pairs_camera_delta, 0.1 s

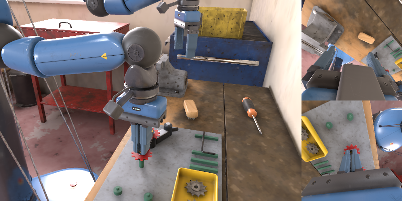R -21 103 544, -2 90 44, -92 -18 34, 7. L 110 -168 790, -2 89 45, 25 44 -86, 94. Base. Camera 1202, 2 -90 -45

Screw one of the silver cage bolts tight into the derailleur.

R: position x=+0 y=+0 z=+0 rotation rx=-0.5 ry=+26.8 rz=+13.4 grip=-7 | L: position x=+0 y=+0 z=+0 | base forward=+0 left=+0 turn_left=+0.0
